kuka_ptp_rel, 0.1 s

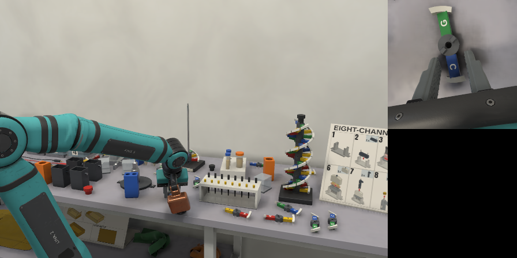R joints 11 -25 137 28 55 111, 447 13 18, 33 33 -88, 69 -72 -1, 34. Base. Camera -493 -777 590, 78 57 -25, 58 -81 -1

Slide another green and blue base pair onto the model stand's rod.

PTP_REL {A1 0.06, A2 -0.04, A3 0.04, A4 0.02, A5 0.08, A6 -0.06}
GRIP(0.0)
